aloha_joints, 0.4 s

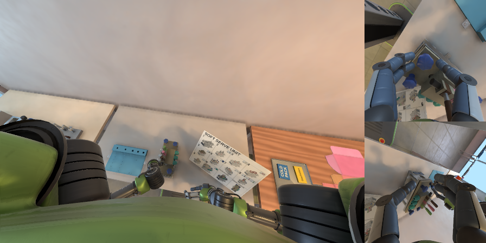R joints -85 -52 135 -17 -71 -27, 112 -30 194, -5 74 -67, -52 56 65, 37, tips 0 -28 146, 12 26 147, -12 26 146. L joints -52 -45 129 -40 -83 -87, 195 186 136, 0 -1 -100, 81 58 -1, 42, tips 0 30 145, 12 -29 146, -12 -29 146. Torso joints 791. Base. Camera 97 11 975, 50 8 -86, 16 -99 0
[-0.909, -0.794, 2.250, -0.696, -1.453, -1.527, 0.33, 0.000, 0.030, 0.145, 0.012, -0.029, 0.146, -0.012, -0.029, 0.146, -1.477, -0.899, 2.364, -0.295, -1.234, -0.464, 0.29, 0.000, -0.028, 0.146, 0.012, 0.026, 0.147, -0.012, 0.026, 0.146, 0.791, 0.000, 0.000, 0.000]

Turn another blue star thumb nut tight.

[-1.005, -0.798, 2.335, -0.690, -1.580, -1.502, 0.33, 0.000, 0.030, 0.145, 0.012, -0.028, 0.146, -0.012, -0.029, 0.146, -1.475, -0.899, 2.364, -0.294, -1.233, -0.466, 0.29, 0.000, -0.028, 0.146, 0.012, 0.026, 0.147, -0.012, 0.026, 0.146, 0.791, 0.000, 0.000, 0.000]
